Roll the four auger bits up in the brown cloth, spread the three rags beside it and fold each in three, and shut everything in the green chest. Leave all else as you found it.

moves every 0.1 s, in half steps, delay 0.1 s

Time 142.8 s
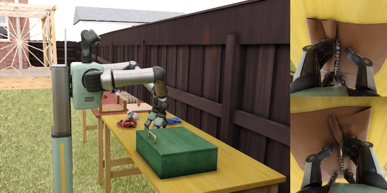C511 R529658694484599494407483468021t500480645i523519646m500519647r477519646e522544638 L519657727480598494593521531028t500524645i523479646m500478647r477478647e480543765

R504494501 L504496501
R504496501 L505496503
R504496501 L505496503
R504496501 L504496501
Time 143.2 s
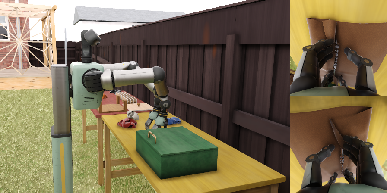C511 R530657694482598494407481468021t500480645i523519646m500519646r477519646e522544639 L520656727479598493593522531028t500524645i523479646m500478647r477478647e480543764

R507496502 L506498500
R507498502501500498500 L507500502r500502500
R507500502 L507500502501500498500
R506500500501500496500 L505500503e502510499
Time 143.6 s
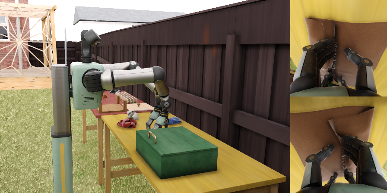C511 R532656695483598494407482468021t500480645i523519646m500519646r477519646e522544640 L522656728479598493593522531028t500524645i523479646m500478647r477478646e480543763

R505500503 L505500503501500496500e501514502
R507500502501500498500 L505502503501500496500e501514502
R507502502501500498500 L507504502e503516495
R507502502501500496500 L507504502503500497500
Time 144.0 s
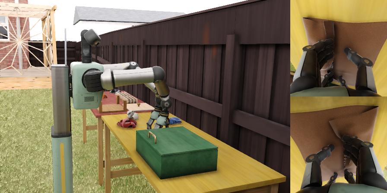C511 R533657696485599495407484468021t500480645i523519646m500519646r477519646e521544640 L524656728482598494593519531028t500524645i523479646m500478647r477479646e480545764

R507500502501500496500 L507504502503500495500
R507498502 L505502503503500495500r500499500
R507498502501500498500 L505498503502500493500
R507498502501500496500 L504496501
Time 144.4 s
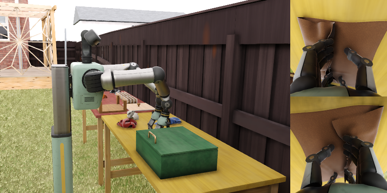C511 R536657696487599495406486468021t500480645i523519646m500519646r477519646e521544640 L526657729485599496594516531028t500524645i523479646m500479647r477479647e480545764

L502496501501500496500
L500498500
hold
hold
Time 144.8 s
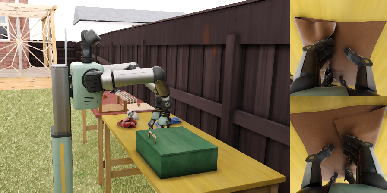C511 R537657697489599496406488468021t500480645i523519646m500519646r477519647e521544641 L527657729487599496594513531028t500524645i523479646m500479647r477478647e480545765

R498490501t500496500i500504500m500504500r500503500 L498490501t500503500i500496500m500496500r500496500
R500482500501500502500t500492500i500507500m500507500r500507500 L500484500t500507500i500493500m500493500r500493500
R500480500t500489500i500510500m500510500r500510500 L501480502498498501500t500510500i500490500m500490500r500490500
R500480500501500502500t500488500i500512500m500511500r500511500 L500480500t500511500i500489500m500489500r500489500
R498480501t500489500i500510500m500510500r500510500 L498480501
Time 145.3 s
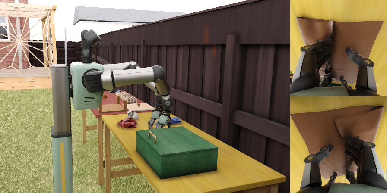C511 R537654697488599496406487468036t500472645i523526647m500527646r477527647e521542640 L527653730487599495594514532042t500530645i523471647m500471647r477471647e479543765

R496482499499500502500i500507500 L493482498501500502500r500496500
R491486496497500505500 L488484495499500504500
R486488495498500507500e496490509 L484488494498500507500
R480488493498500509500e498494507 L480490493498500509500
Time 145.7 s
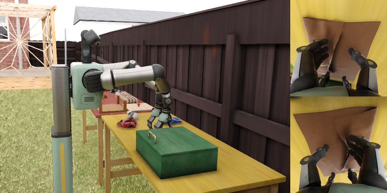C511 R536651696485599495406484468052t500464645i523534647m500534646r477534647e521540640 L526650729485599495593516532053t500536645i523465647m500465647r477466647e479541766

R477490492498500509500 L477490492496500509500
R479492491496500509500 L475492490496500509500
R480494493496500509500 L475494490498500509500
R478496493498500509500 L477496492498500509500
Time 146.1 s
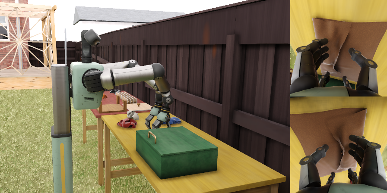C511 R532649695479597493408477469053t500464645i523535647m500535646r477535647e521539640 L521649727478597493592523531054t500536645i523465646m500465647r477466647e479541766

R477500492498500509500 L477498492496500509500
R480502493496500509500 L478502493496500509500
R480502495496500509500 L480502493496500509500
R486502495
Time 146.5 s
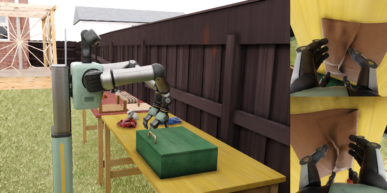C511 R527649694472596491410470469053t500464645i523535647m500535646r477535647e521540641 L516649726472595490590530531054t500536645i523465646m500465647r477466647e479542765

L495500497
R498498499
hold
Rt500502500i500498500m500498500r500498500 Lt500498500i500502500m500502500r500502500
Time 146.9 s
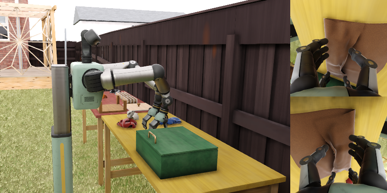C511 R526649693471595490410469469053t500464645i523535647m500535646r477535647e521541641 L516649725470595490590531530054t500536645i523465646m500465647r477466647e479542765

R499502498t500505500i500495500m500495500r500495500 L501502502t500495500i500505500m500505500r500505500
R503506497 L503506503501500502500
R505508497t500505500i500495500m500495500r500495500 L503508503499500502500t500498500i500501500m500501500r500501500
R503508497t500502500i500499500m500499500r500499500 L504508501499500502500t500494499i500503500m500503500r500503500
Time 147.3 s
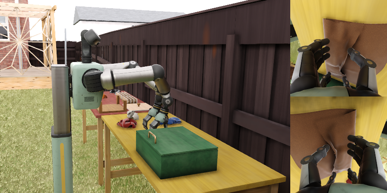C511 R527651693471595490410469469045t500468645i523530647m500530646r477530647e521541641 L516650726469595489590533530046t500533645i523469647m500469647r477469647e480543764

R503508497499500498500t500505499i500497499m500497499r500497499 L505508503t500499500i500501500m500501500r500501500
R503508497t500502500i500498500m500499500r500498500 L502508501501500502500t500495499i500503499m500503499r500503499
R503506497t500504500i500498500m500498500r500498500 L502508501499500502500t500501500i500501500m500501500r500501500
R503506497t500500501i500500501m500500501r500500501 L501508502r500499500
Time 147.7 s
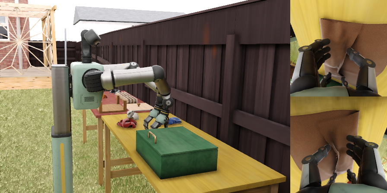C511 R528653693471595490410470469040t500471645i523528646m500528646r477528646e521543641 L518652726467594489589534530041t500530645i523471646m500471646r477471646e481545762

R501508498501500498500 L498508501r500499500
R498510501501500496500t500499500 L498508499502500499500
R496508501501500496500 L498506499
R496508499503500495500 L498506499501500498500
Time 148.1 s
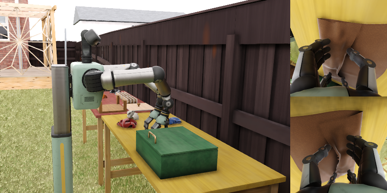C511 R529655693473596491409472469040t500471645i523529647m500528647r477528647e521544641 L518654726467594489589534530043t500531645i523471647m500471647r477470646e481547761

R498510499503500495500 L498508501
R498510499501500496500 L498506501
L498504501
hold
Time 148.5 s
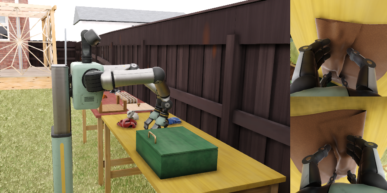C511 R529657692476597492408474469040t500470645i523529647m500528647r477528647e522545640 L518656726468594490589534530043t500531645i523471647m500471647r477470646e481547761

L496498499
hold
hold
R495500497501500498500 L493498498499500498500
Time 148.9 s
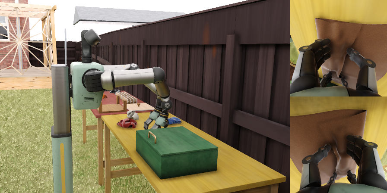C511 R529657693476597492408475469040t500470645i523529647m500528647r477528647e522545640 L518656726468594490589533530043t500531645i523471647m500471647r477470646e481547761

R493500496 L491500496
R491500496501502498500 L489500497
R491500496 L489500497499500498500
R490500494 L489500497
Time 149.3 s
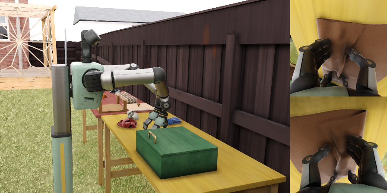C511 R527657692478597493408476469040t500470645i523529647m500528647r477528647e522544638 L516656726469595489590532530043t500531645i523471647m500471647r477470646e480547764

R489500497 L489500497501500498500
R489500497r500500499 L491500496
R489500497499500498500 L491500496501500498500
R491500496 L489500497501500496500
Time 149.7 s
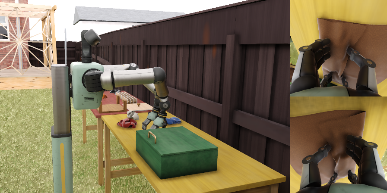C511 R526657691478597493408477470040t500470645i523529647m500528647r477527646e522544637 L514657725471595490590531531043t500531645i523471647m500471647r477470646e480547765

R489498497 L489500497501500496500
R489498497r500502501 L489502497501500496500
R491500496501500498500 L489500497
R491500496m500501500 L489500497501500498500
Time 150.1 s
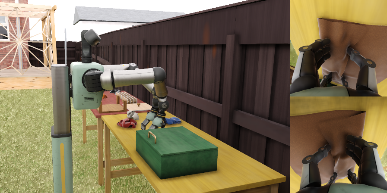C511 R524657691479597493407478469039t500470645i523529647m500528647r477527646e522544636 L513657725474596491591528531044t500532645i523471647m500471647r477470646e479547768

R489498497 L489498497501500498500
R489498497r500503501 L489498497501500498500
R491500496 L491500498501500496500t500499500
R491500496 L491498496
